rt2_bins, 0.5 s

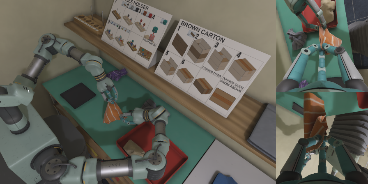R 464 -116 195, -40 77 -50, -91 -41 8, 0, tips 0 -10 148, 4 5 148, -6 5 148. L 464 -34 268, 10 -47 -87, -97 -26 2, 0, tips 0 8 148, 3 -6 148, -8 -5 148. Base. Camera 47 -579 1043, 53 46 -71, 70 -71 6

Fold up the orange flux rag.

0 126 108 159 90 114 103 182 128 128 128 128 128 128 128 128 128 127 119 143 94 112 115 181 128 128 128 128 128 128 128 128 128 128 128 128
